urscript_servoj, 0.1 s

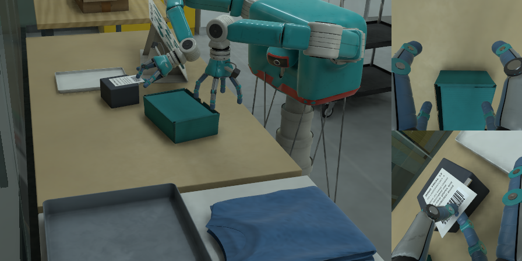R joints 91 57 -106 122 -161 83 121, 552 -256 877, 86 -23 -47, -45 13 -89, 0, tips 0 -7 123, 90 0 114, 0 5 123, -92 0 112. L joints 103 59 -84 95 -73 87 103, 492 216 972, 1 1 -100, 68 73 2, 119, tips 0 66 123, 66 0 123, 0 -66 123, -66 0 123. Torso joints 358. Base. Camera 1276 1531 1629, -42 -79 -45, -89 46 2
servoj([1.5884, 1.0007, -1.8421, 2.1310, -2.8061, 1.4504, 2.1183]) # right
rq_move(255) # right
set_thumb([0.000, -0.007, 0.123]) # right
set_index([0.090, 0.000, 0.114]) # right
set_middle([0.000, 0.005, 0.123]) # right
set_ring([-0.092, 0.000, 0.112]) # right
servoj([1.7896, 1.0316, -1.4672, 1.6613, -1.2797, 1.5243, 1.7996]) # left
rq_move(14) # left
set_thumb([0.000, 0.066, 0.123]) # left
set_index([0.066, 0.000, 0.123]) # left
set_middle([0.000, -0.066, 0.123]) # left
set_ring([-0.066, 0.000, 0.123]) # left
set_torso([0.358])
set_base([0.000, 0.000, 0.0000])

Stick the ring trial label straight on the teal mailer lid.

servoj([1.5889, 1.0008, -1.8418, 2.1315, -2.8050, 1.4501, 2.1178]) # right
set_thumb([0.000, -0.004, 0.121]) # right
set_index([0.091, 0.000, 0.113]) # right
set_middle([0.000, 0.001, 0.121]) # right
set_ring([-0.088, 0.000, 0.115]) # right
rq_move(15) # left
set_index([0.066, 0.000, 0.124]) # left
set_base([0.000, 0.000, -0.0003])
